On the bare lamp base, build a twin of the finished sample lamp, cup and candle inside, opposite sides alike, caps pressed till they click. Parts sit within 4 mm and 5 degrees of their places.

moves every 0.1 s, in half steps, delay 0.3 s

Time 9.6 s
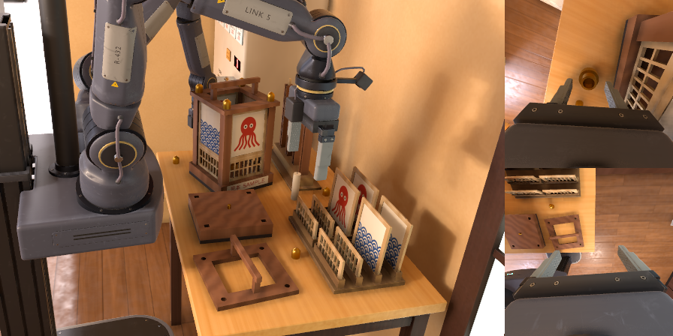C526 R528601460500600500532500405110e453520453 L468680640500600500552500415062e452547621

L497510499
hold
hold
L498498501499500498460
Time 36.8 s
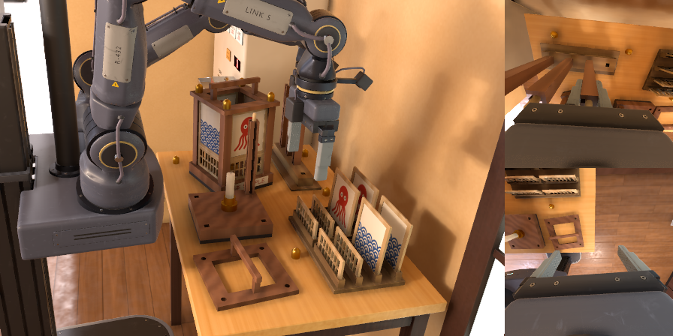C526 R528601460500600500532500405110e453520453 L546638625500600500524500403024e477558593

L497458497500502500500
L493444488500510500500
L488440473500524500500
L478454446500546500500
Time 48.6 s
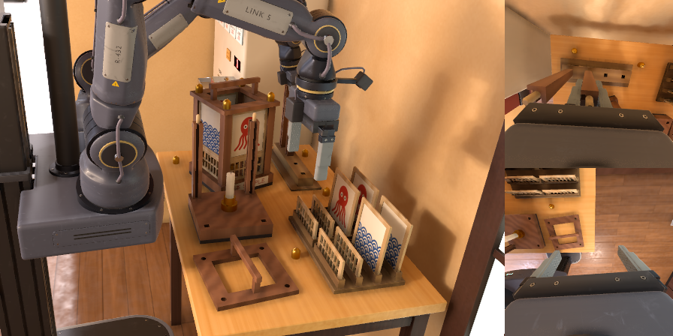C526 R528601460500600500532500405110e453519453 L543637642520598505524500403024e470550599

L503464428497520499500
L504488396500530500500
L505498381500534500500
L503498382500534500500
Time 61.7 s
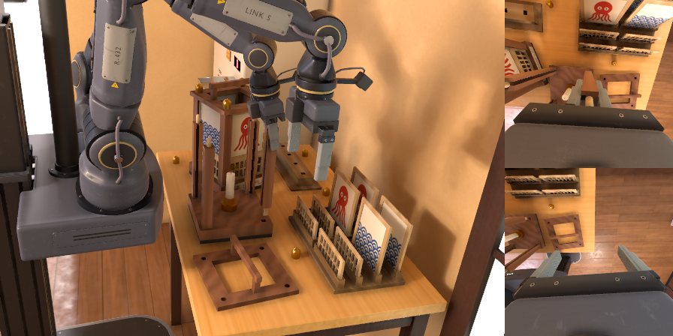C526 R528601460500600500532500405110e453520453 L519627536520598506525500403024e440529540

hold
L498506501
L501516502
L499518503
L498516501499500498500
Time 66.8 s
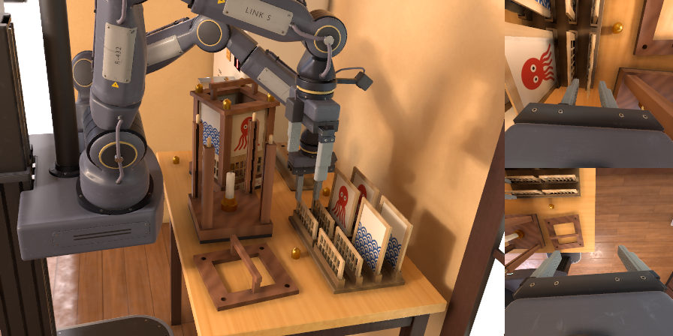C526 R528601460500600500532500405110e453520453 L544664540500600500403500475038e480563556

L496524501
L498518501
L498514501
L498506501
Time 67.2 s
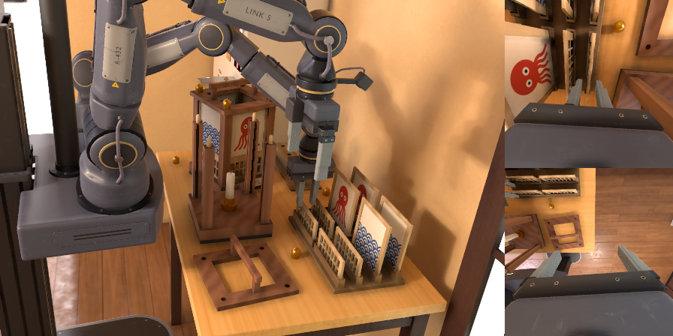C526 R528601460500600500532500405110e453520453 L544669540500600500403500475024e481565556

hold
hold
hold
L498498501502500499476
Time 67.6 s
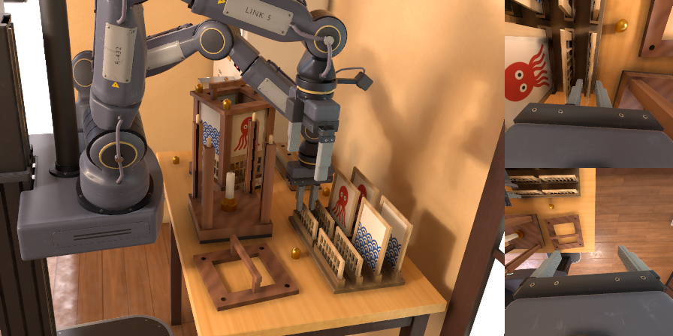C526 R528601460500600500532500405110e453520453 L544671540500600500403500475024e482567556

hold
hold
hold
hold
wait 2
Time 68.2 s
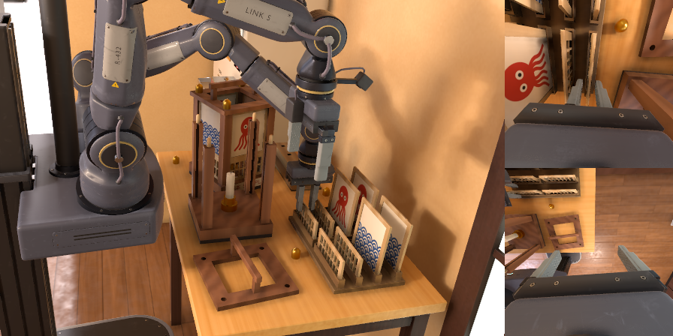C526 R528601460500600500532500405110e453520453 L544671540500600501403500475024e482567555

hold
L496496501
L496480501
L498458501
L498436501
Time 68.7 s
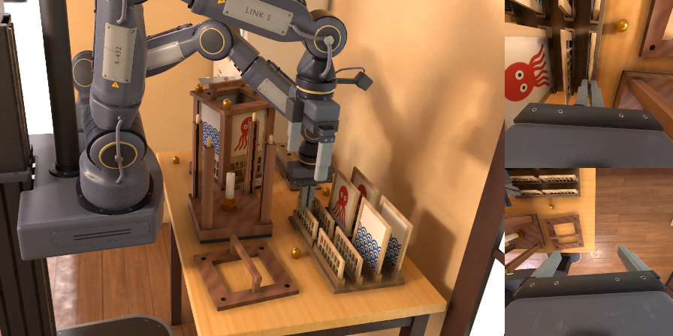C526 R528601460500600500532500405110e453520453 L544671540500600501403500475005e482567555

L496418501e477456500
L494398502e468446501
L490388502
L488380502
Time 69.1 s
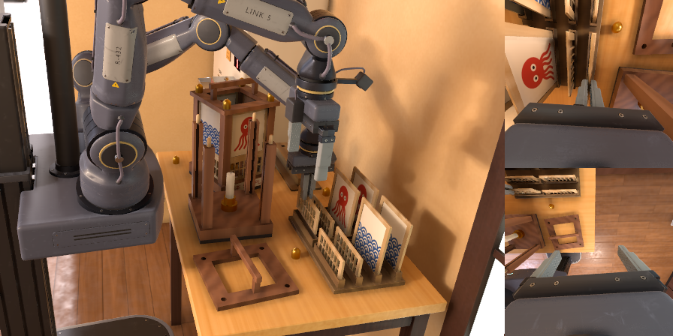C526 R528601460500600500532500405110e453520453 L544661540500600500403500475005e479562556

L482384503
L477386502
L470384505
L459388505
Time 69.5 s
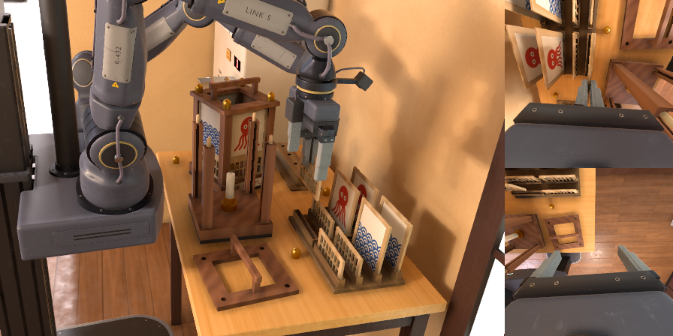C526 R528601460500600500532500405110e453520453 L542636540500600500403501475005e472549558

L449394506
L434402507e434444512
L421418510500498500500e425444515
L404436510
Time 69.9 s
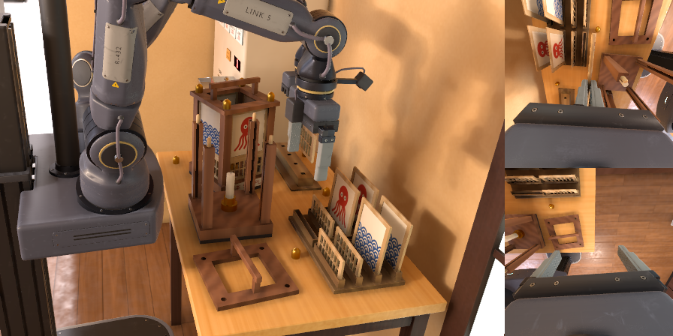C526 R528601460500600500532500405110e453520453 L534611541500600500403500475005e462537561

L392460513
L383480512
L381498512
L383512512
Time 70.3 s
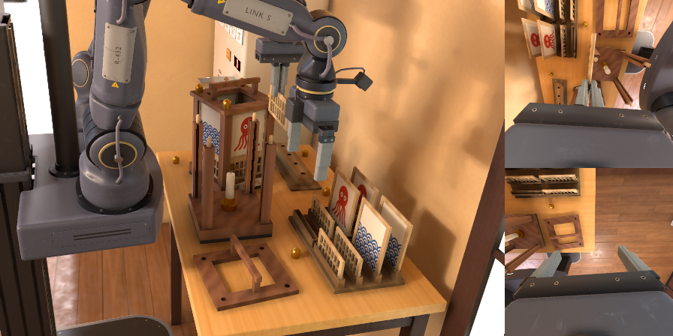C526 R528601460500600500532500405110e453520453 L516595543501600500403501474005e445524566

L385518511
L395520509
L412520509
L441522507
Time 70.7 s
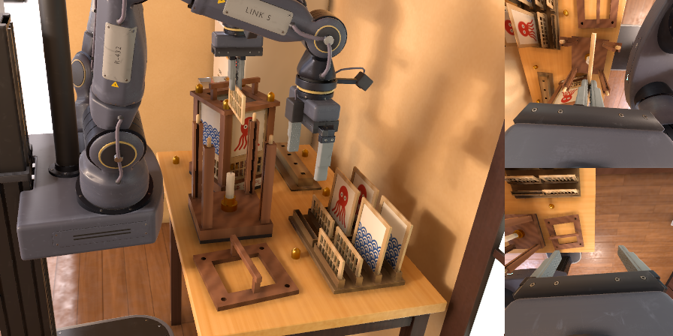C526 R528601460500600500532500405110e453520453 L491596546501600500403501474005e424516576

L470522505
L487514500
L496504500
hold
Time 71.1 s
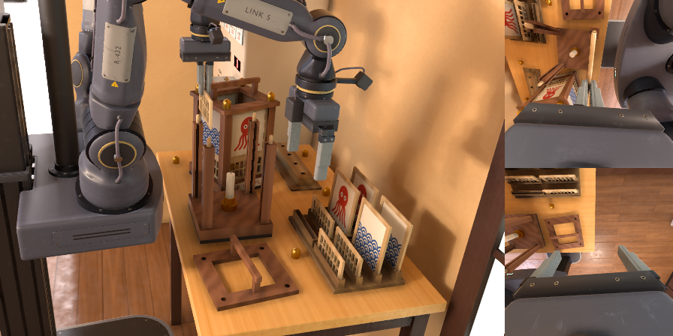C526 R528601460500600500532500405110e453520453 L475600548501600500403501474005e412515585

hold
L496508501499500498500
L496520501499500496500
L498526501
L497528499
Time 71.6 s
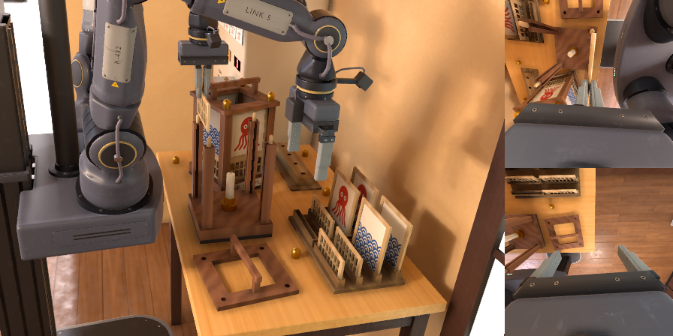C526 R528601460500600500532500405110e453520453 L474602548500600500403501474005e412515586

L497526499
L496522501
L496516501
L498514501e502500489
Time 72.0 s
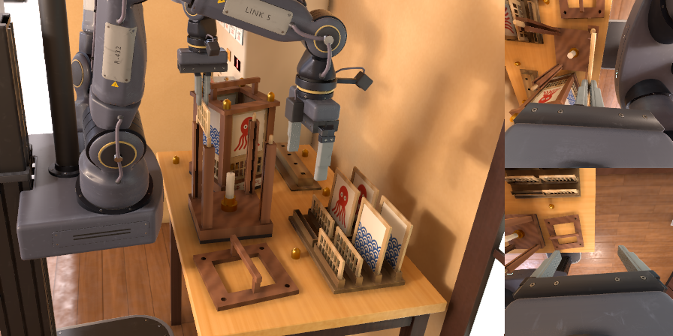C526 R528601460500600500532500405110e453520453 L474607548502600500403502474005e413515585

hold
hold
L496498501
hold
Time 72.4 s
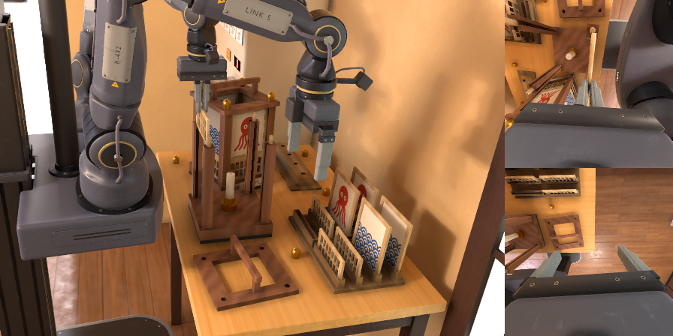C526 R528601460500600500532500405110e453520453 L474611548502600500403502474005e414515583

hold
hold
L498518501500500500508
L498540501
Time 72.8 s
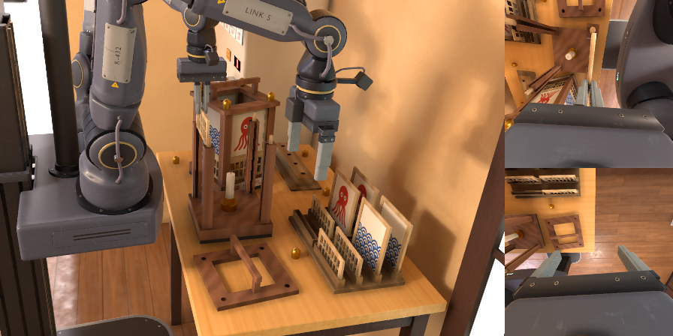C526 R528601460500600500532500405110e453520453 L474612548502600500403502474005e414515583

L498558501
L498568501501500497500
L496572501502500493500
L496574501502500489500
